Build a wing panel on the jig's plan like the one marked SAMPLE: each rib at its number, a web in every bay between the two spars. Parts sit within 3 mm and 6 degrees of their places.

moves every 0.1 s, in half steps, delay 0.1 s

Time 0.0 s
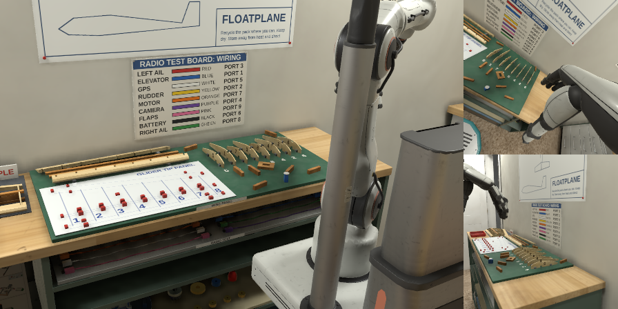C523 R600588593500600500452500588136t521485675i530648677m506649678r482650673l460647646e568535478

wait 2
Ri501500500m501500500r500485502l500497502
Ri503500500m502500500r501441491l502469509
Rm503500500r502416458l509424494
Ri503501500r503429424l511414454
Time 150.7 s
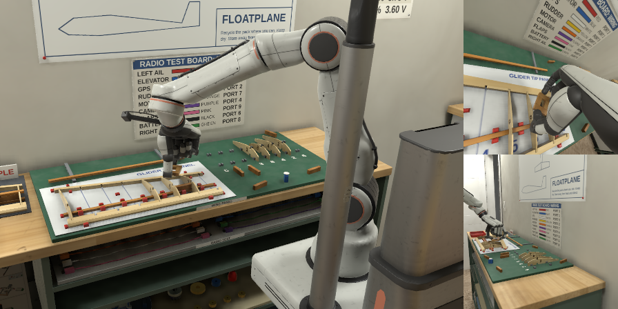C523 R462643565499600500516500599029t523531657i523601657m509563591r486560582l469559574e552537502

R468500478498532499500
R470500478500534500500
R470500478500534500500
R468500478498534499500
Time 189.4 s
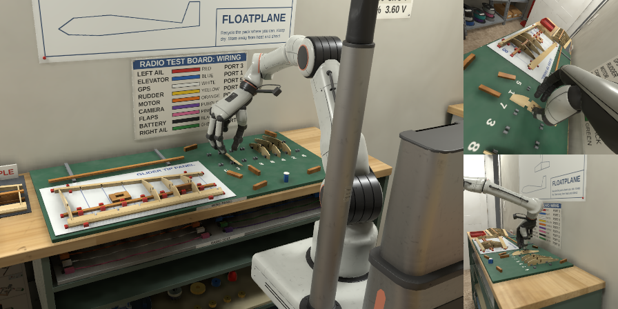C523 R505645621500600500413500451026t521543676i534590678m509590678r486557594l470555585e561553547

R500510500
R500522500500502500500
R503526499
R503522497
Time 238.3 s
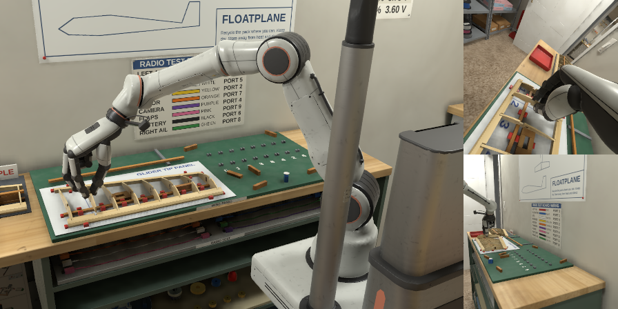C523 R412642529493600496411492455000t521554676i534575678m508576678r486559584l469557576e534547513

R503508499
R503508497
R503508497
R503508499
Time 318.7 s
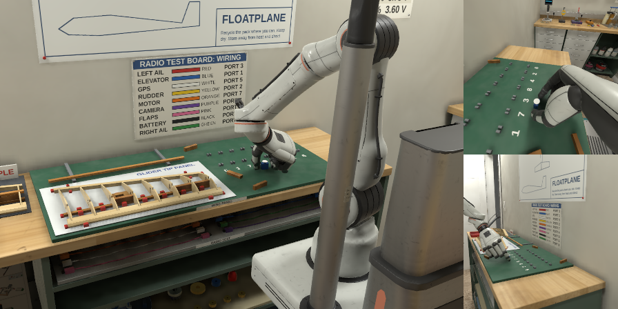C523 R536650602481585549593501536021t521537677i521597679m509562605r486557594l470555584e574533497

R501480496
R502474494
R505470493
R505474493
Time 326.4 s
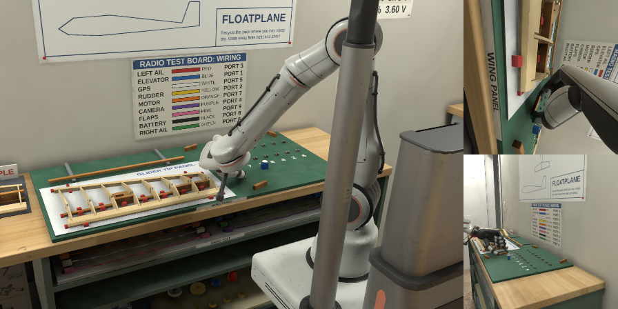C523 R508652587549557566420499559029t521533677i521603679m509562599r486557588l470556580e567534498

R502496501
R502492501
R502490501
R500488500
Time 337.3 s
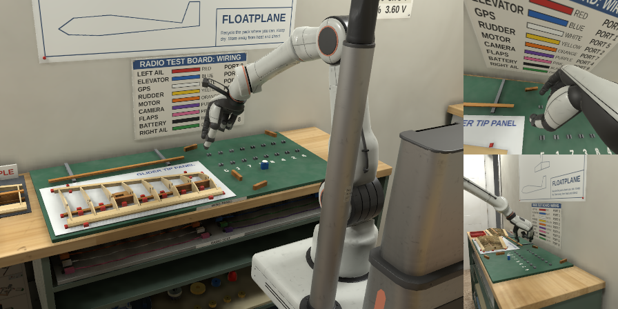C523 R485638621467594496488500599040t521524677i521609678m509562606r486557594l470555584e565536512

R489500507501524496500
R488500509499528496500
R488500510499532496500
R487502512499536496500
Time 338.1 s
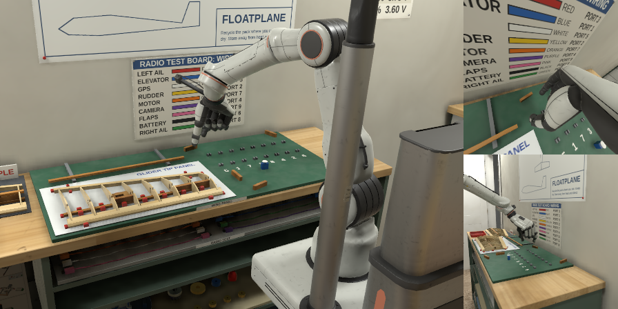C523 R479638628474596512540500592040t521524677i521609678m509562606r486557594l470555584e554539518

R485504514499536496500
R486504516498536495500
R483506517497534497500
R479510522497534497500
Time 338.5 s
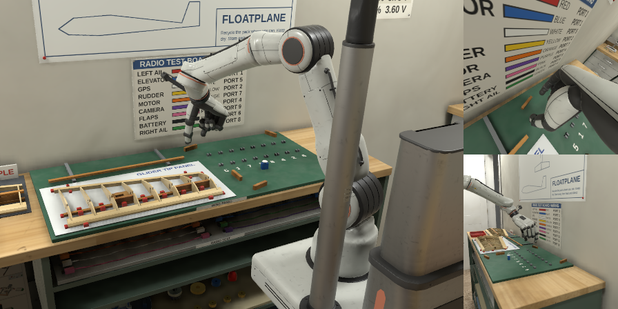C523 R476639632480596517563500578040t521524677i521609678m509562606r486557594l470555584e545545524

R477516523497532497500
R482524521499520497500
R488526515500508500500
R495516507500502500500
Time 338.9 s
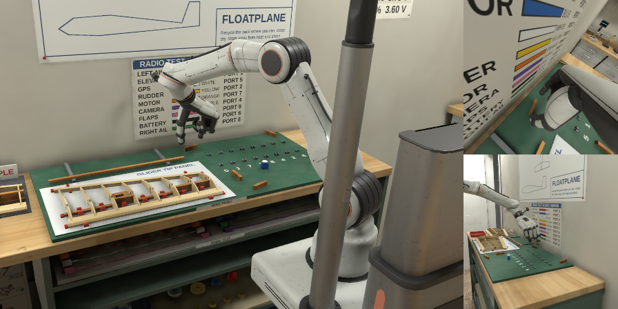C523 R472644636483597518573500569040t521524677i521609678m509562606r486557594l470555584e535553532

hold
hold
hold
R503510503500498500500
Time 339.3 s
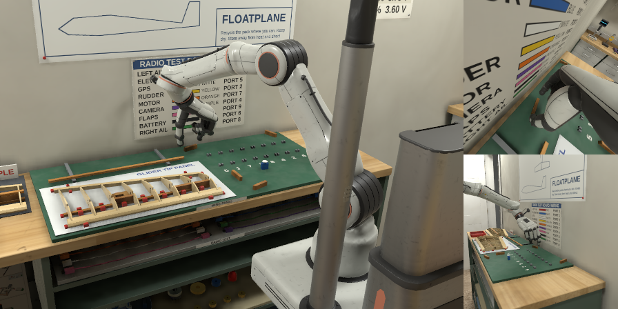C523 R471644637483597518573500569040t521524677i521609678m509562606r486557594l470555584e535554532

R504520506
R505526504
R504520501500500500500
R503512499
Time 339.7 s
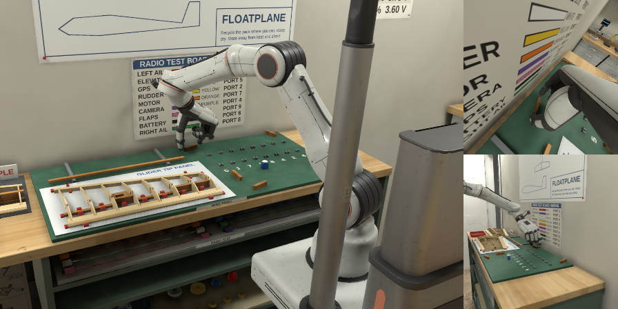C523 R472649638484597517572500569040t521524677i521609678m509562606r486557594l470555584e534555533

hold
hold
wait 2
Rt501505500i500497500
Rt501507500i500495500
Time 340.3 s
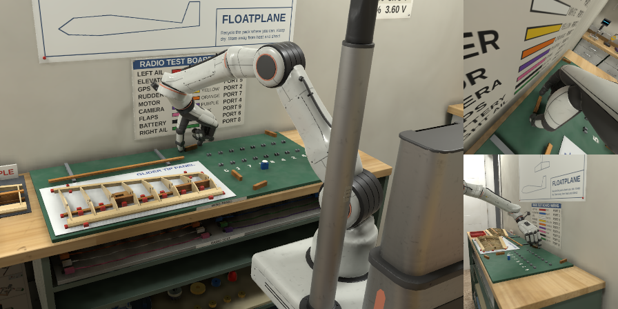C523 R472650638484597517572500569037t521527677i521607678m509562606r486557594l470555584e534555534

hold
Rt500505500i500495500
Rt500504500i500495500
Rt500501500i500499500
Rt500502499i500498499m500500497r500501497l500501498
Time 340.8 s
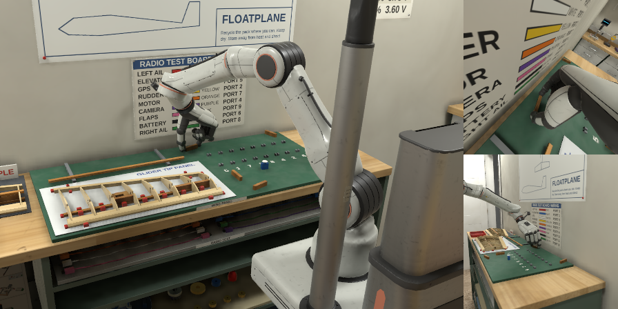C523 R472650638484597517572500569030t522531677i521604678m509562606r486557594l470555584e534555534

Rm500500496r500500496l500501497
R503498497t500504499i500496499m500499495r500500496l501501497
R509498486i500496500m500500496r500501496l501501497
R516496474
R520496469
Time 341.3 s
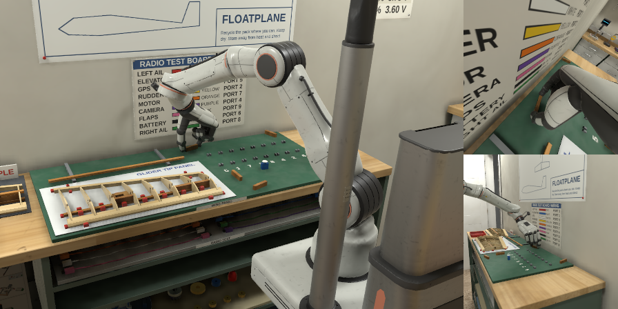C523 R473650636484597517572500569029t522532676i521603678m509562600r486558589l470557580e535553532

R518496473
R511498483
hold
hold
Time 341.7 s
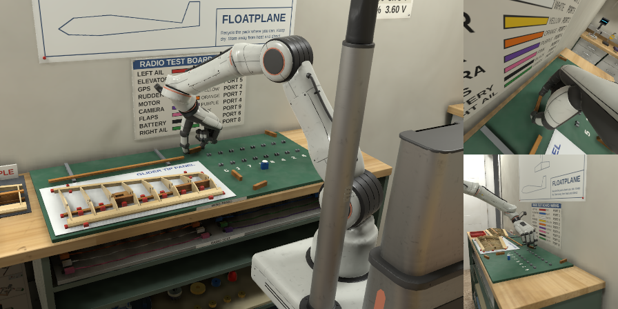C523 R475650631484597518572500569030t521532676i521603678m509562599r486558588l470557580e537551529

hold
Rt500503500i500497500m500500499
Rt500501500i500499500m500500499
Rt500499500i500501500m500500501
Rt500499500i500501500m500500501
Rt500498500i500502500
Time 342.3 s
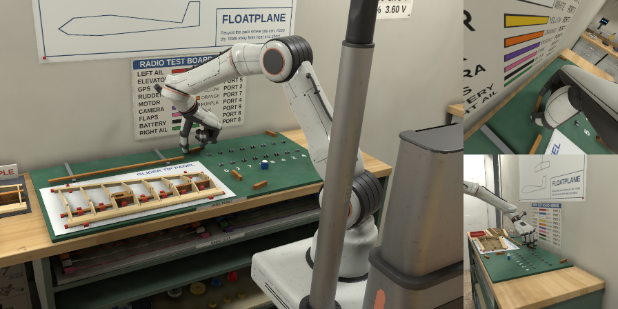C523 R475650631484597518572500569031t521530676i521604678m509562599r486558588l470557580e537551529

Rt500497500i500503500
Rt500496500i500504500
Rt500496500m500500503r500500503l500499502
Rt500497500m500500504
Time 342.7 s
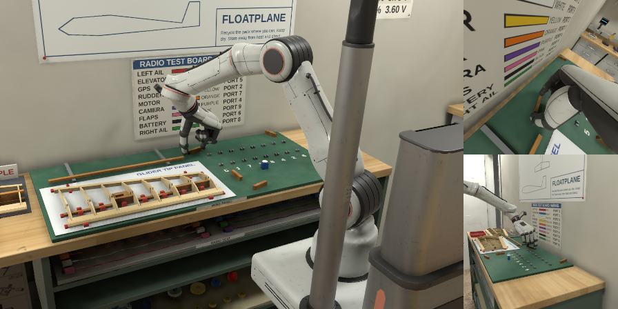C523 R475650631484597517572500569037t521526676i521608678m509562601r486558590l470556581e537551529

Rt500498500m500500505l500499503
Rr500500503l500500503
R503494499t500499500
R503490499r500499502
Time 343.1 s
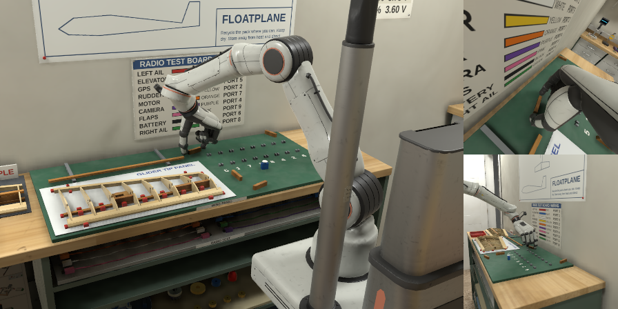C523 R475650631484597517572500569039t521525676i521609678m509562605r486558593l469556584e537551529

R503484499m500500501
R503480499
R503478499l501499501
R502478501
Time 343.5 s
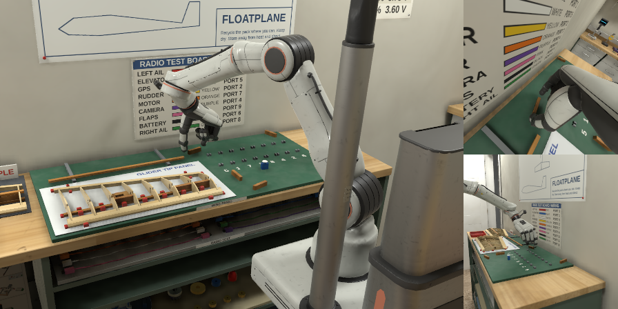C523 R475645631484597518572500569039t521525676i521609678m509562605r486557594l470555585e538550528

R502486501
hold
R503498499
hold
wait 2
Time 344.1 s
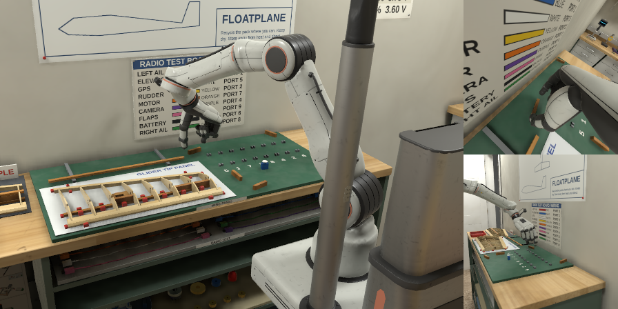C523 R475644631484597517572500569039t521525676i521609678m509562606r486557594l470555585e538550528

R503488499
R503480499
R502484501
R502494501
hold
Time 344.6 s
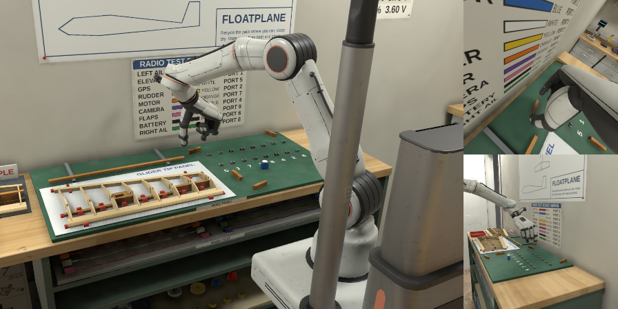C523 R475642631484597517572500569039t521525676i521609678m509562606r486557594l470555585e539549528

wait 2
Rt500495501i501506501m499500506
Rt500483502i503516502m498502527
Rt500473501i506526501m498531558
Rt501471499i509528499m498577563
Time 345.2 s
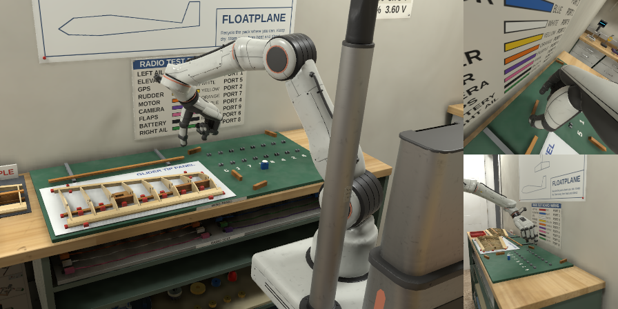C523 R475642631484597517572500569065t521509678i524626680m507565637r486557594l470555585e539549528

Rt500479498i507522497m501574541
Rt500486497i506513497m502549512
Rm502523500
Rm501512500
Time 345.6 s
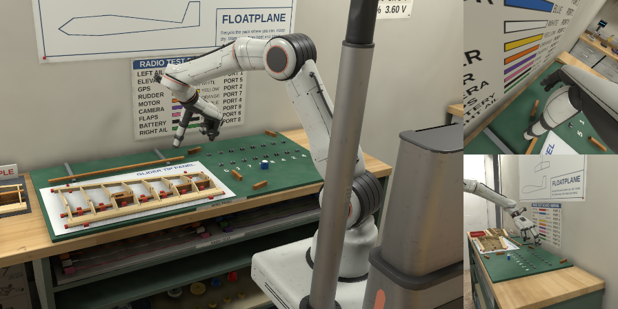C523 R475642631484597517572500569136t522486676i533645678m508642678r486557594l470555585e539549528

hold
Rt500499500
Rt500505501i501500500m500499500
R503498499500496500500t500513502i501495500m500493500
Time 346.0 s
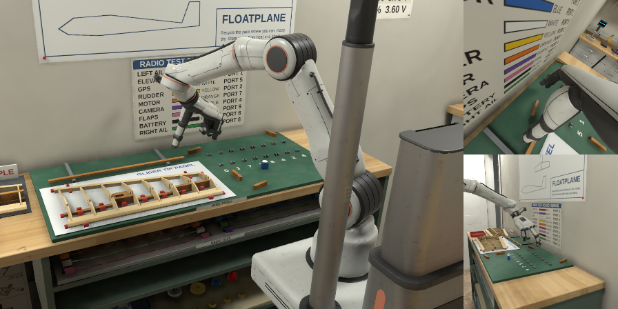C523 R475642631484597517572500569136t521485675i533645678m509649678r486557594l470555585e539549528

R500500500498490499500t500516501i500490500m500488500
R501500503498484499500t500513500i500493499m500488500
R502502501499482497500t500510500m500488500
R503500499499482497500t500512500i500495499m500488500
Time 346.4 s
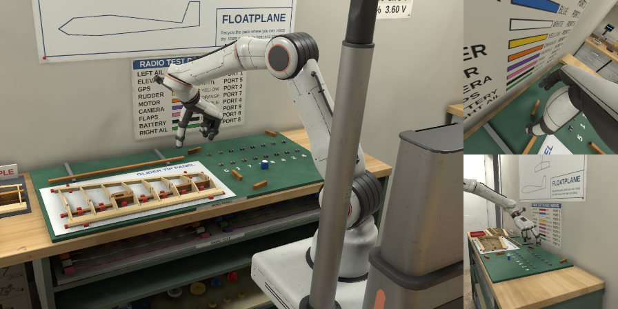C523 R475642631483598515565500576110t522503677i533635678m509635678r486557594l470555585e540548527

R502498501499478497500t500515500i500489500m500488500
R504496501498476499500t500512500i500489500m500488500
R504498499498478499500t500510500i500489500m500488500
R502498501499478497500t500509500i500489500m500488500
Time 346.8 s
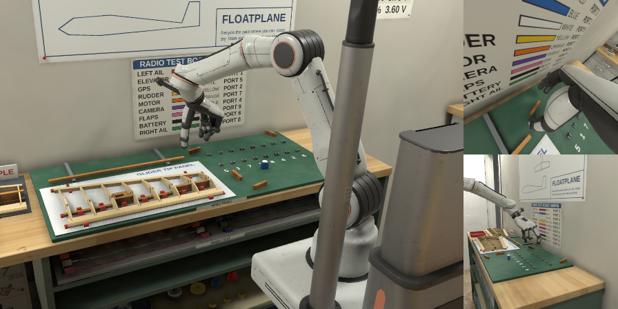C523 R475643631484598510549500587078t522520677i533621678m509617678r486557594l470555585e544546526

R502498501499478497500t500508500i500489500m500488500
R502496501501478498500t500508500i500489500m500488500
R503496499501476498500t500508500i500488500m500488500
R503498499499476497500t500509500i500488500m500488500
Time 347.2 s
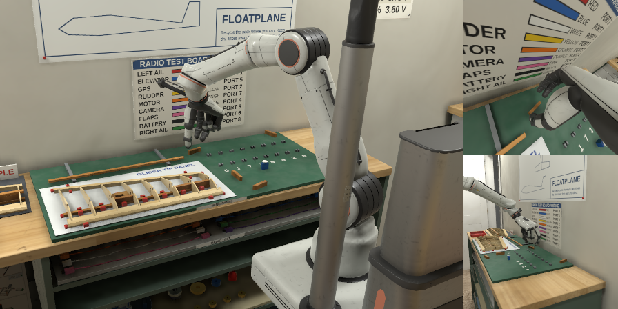C523 R475643631485599507534499594056t522529677i533608678m509604678r486557594l470555585e546545525

R502498501501478498500t500509500i500487500m500488500
R502498501501478498500t500510500i500487500m500488500
R503498499499478497500t500510500i500488500m500494500
R502496501499478497500t500504500i500494500m500496500
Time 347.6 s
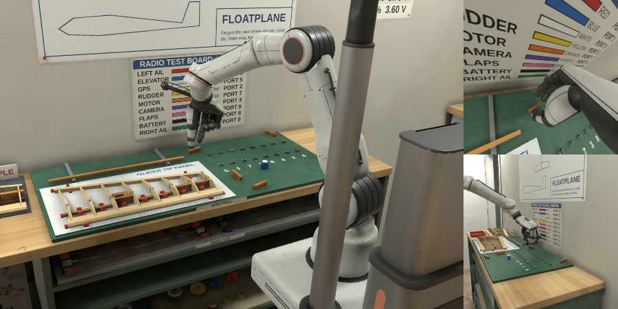C523 R475643631487599503515499599027t522542677i533590678m509590678r486557594l470555585e549544525

R502496501501478498500t500504500i500497500
R503496499501478498500t500502499i500498499m500497499l500500499
R503498499501476498500t500501500i500499500m500499500
R500498500501476498500t500501500
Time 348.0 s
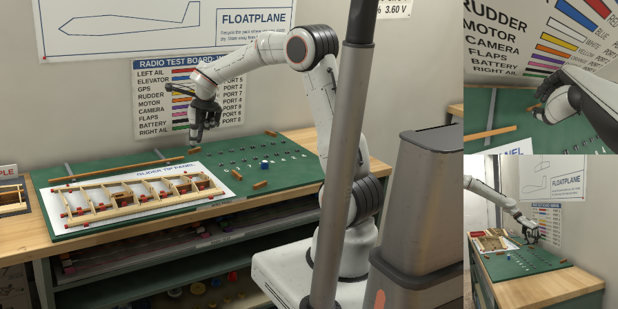C523 R475643631489599501500499600022t522544676i533588678m509587678r486557594l470555584e551543524

R500498500501478498500
R502496501501478498500
R502498501501478498500
R503498499503478499500
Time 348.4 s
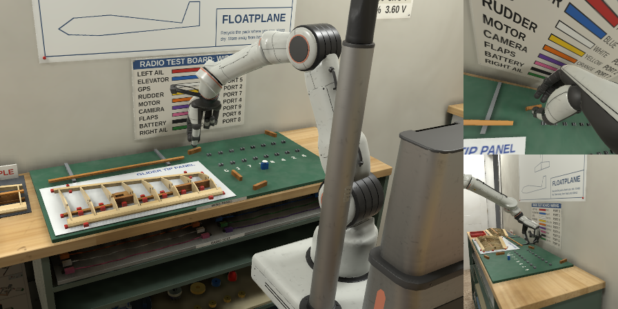C523 R475643632492600500482499598022t522544677i533588678m509588678r486557594l470555584e552542525

R503498499503478499500
R503496499501478498500
R502498501501476498500
R500498500503476499500
